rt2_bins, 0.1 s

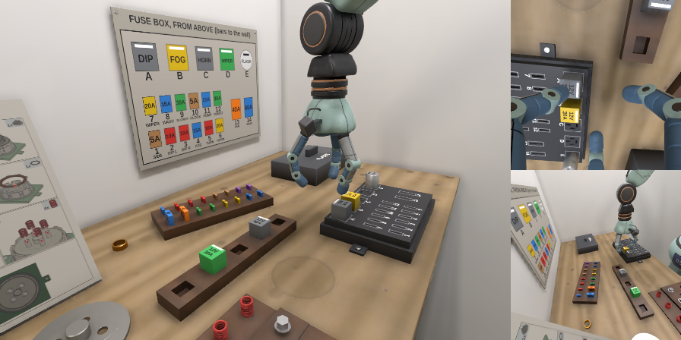R 351 -183 96, 0 -1 -100, 81 -59 0, 68, tips 0 -42 147, 36 21 146, -36 22 146. Base. Camera 241 308 282, 44 -84 -31, -89 -45 -4

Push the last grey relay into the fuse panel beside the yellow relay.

0 135 136 128 128 127 103 133 128 128 128 128 128 128 128 128 128 128 128 128
